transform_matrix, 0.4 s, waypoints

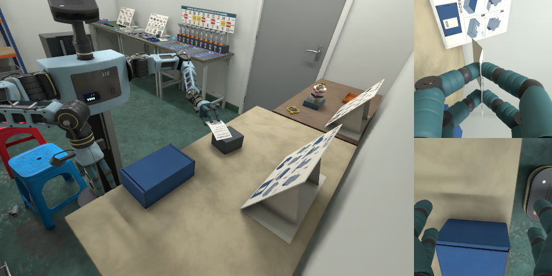R 494 -227 943, 10 1 -99, -99 -1 -10, 109, tips 19 -63 131, 19 63 131, -19 63 131, -19 -63 131. L 561 273 983, 92 -37 -7, 7 -3 100, 0, tips 19 3 129, 19 -7 129, -19 -5 130, -19 4 130. Base. Camera 1039 -377 1460, -50 64 -58, 75 66 7
right matrix: 0.006 -0.995 0.102 0.494 -1.000 -0.005 0.006 -0.227 -0.005 -0.102 -0.995 0.943; gripper: 0.109; thumb: 0.019 -0.063 0.131; index: 0.019 0.063 0.131; middle: -0.019 0.063 0.131; ring: -0.019 -0.063 0.131
left matrix: 0.375 0.066 0.925 0.561 0.927 -0.028 -0.374 0.273 0.001 0.997 -0.072 0.983; gripper: 0.000; thumb: 0.019 0.003 0.129; index: 0.019 -0.007 0.129; middle: -0.019 -0.005 0.130; ring: -0.019 0.004 0.130
base: 0.000 0.000 0.000

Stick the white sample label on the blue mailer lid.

right matrix: 0.007 -0.994 0.106 0.491 -1.000 -0.007 0.002 -0.222 -0.001 -0.106 -0.994 0.946; gripper: 0.110; index: 0.019 0.064 0.131; ring: -0.019 -0.064 0.131
left matrix: 0.374 0.063 0.925 0.558 0.927 -0.022 -0.374 0.278 -0.003 0.998 -0.067 0.983; thumb: 0.019 -0.016 0.116; index: 0.019 0.023 0.108; middle: -0.019 0.029 0.103; ring: -0.019 -0.027 0.106
base: 0.003 -0.005 -0.021
